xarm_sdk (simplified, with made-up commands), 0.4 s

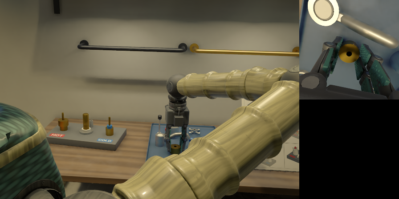R 791 -159 36, 0 0 -100, 39 -92 0, 38. Base. Camera -203 -393 536, 90 31 -30, 33 -94 2
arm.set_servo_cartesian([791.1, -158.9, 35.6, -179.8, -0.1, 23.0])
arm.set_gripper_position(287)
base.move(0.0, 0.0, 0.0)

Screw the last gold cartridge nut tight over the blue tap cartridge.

arm.set_servo_cartesian([791.7, -155.4, 70.8, -179.7, -0.1, 25.2])
arm.set_gripper_position(213)
